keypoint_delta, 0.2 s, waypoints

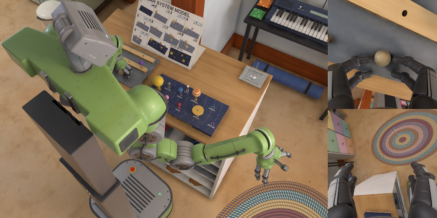R 398 1184 440, 42 91 -3, -68 29 -67, 126, tips 18 -74 147, 18 74 147, -18 74 147, -18 -74 147. L -295 1403 1080, -1 100 -5, 98 0 -21, 40, tips 19 28 131, 18 -28 130, -18 -28 130, -18 28 130. Base. Camera 2260, -3 85 52, 100 3 0

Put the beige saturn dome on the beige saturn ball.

R500500500 L500500500489500502512500497t500493500i500505500m500505500r500495500 B500500500
